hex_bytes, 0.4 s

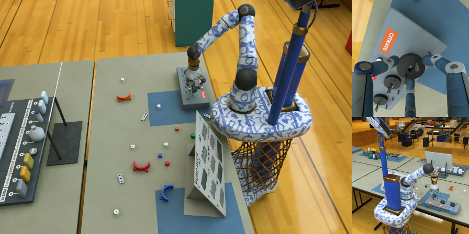R 84 1248 1416, 1 100 0, -99 1 -13, 48, tips 0 -31 146, 28 16 146, -28 16 146. Base. Camera 2166, -1 73 69, 100 1 0

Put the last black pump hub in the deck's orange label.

7F6801939800800800C47800800800800800800800800800800800800
